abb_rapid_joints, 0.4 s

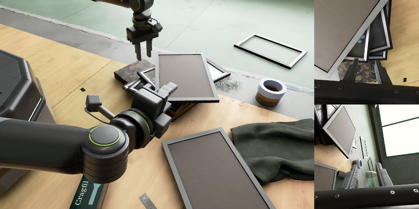R joints 60 -16 25 77 -61 7, 629 234 334, 2 97 -24, 15 23 96, 40. L joints -3 59 95 -121 90 -23, 377 534 206, 0 0 -100, -46 -89 0, 36. Torso joints 104. Camera 771 -75 647, -34 62 -70, 88 48 0
T_ROB_R: MoveAbsJ [60.1,-16.0,25.2,77.0,-61.4,6.9], vmax, fine, tool0;
T_ROB_R: g_MoveTo 39.8;
T_ROB_L: MoveAbsJ [-3.1,59.1,95.3,-121.1,89.8,-23.5], vmax, fine, tool0;
T_ROB_L: g_MoveTo 35.8;
Set_torso [103.7];

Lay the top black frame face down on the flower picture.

T_ROB_R: MoveAbsJ [60.6,-15.9,23.0,78.2,-61.1,5.0], vmax, fine, tool0;
T_ROB_L: MoveAbsJ [-3.0,58.2,94.6,-122.0,89.6,-24.1], vmax, fine, tool0;
Set_torso [112.2];
